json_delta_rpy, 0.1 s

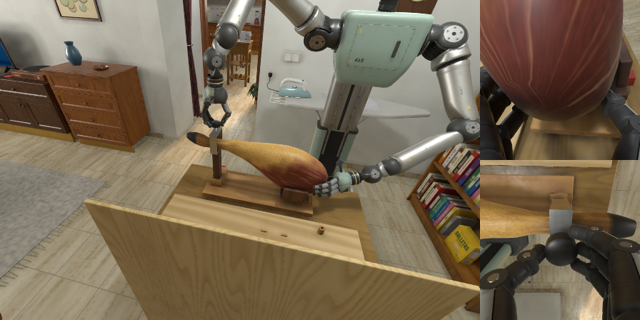R 449 -576 350, 0 -1 -100, 12 -99 1, 32, tips 0 -24 145, 23 18 146, 0 25 147, -23 19 146. L 442 -138 113, 24 -92 -31, -93 -13 -33, 83, tips 0 52 144, 23 -61 147, 0 -49 147, -23 -28 146. Base. Camera 1204 -298 746, -79 -18 -59, -25 97 4

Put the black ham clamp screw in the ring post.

{"right": {"position": {"x": 0.4, "y": -0.4, "z": -0.2}, "rotation": {"roll": 0.2, "pitch": 0.1, "yaw": -12.2}, "grip": 0.13, "thumb": {"thumb_x": 0.0, "thumb_y": 2.1, "thumb_z": -0.8}, "middle": {"middle_x": 0.0, "middle_y": -1.9, "middle_z": -1.3}, "ring": {"ring_x": 0.0, "ring_y": -0.3, "ring_z": -1.0}}, "left": {"grip": 0.54}}
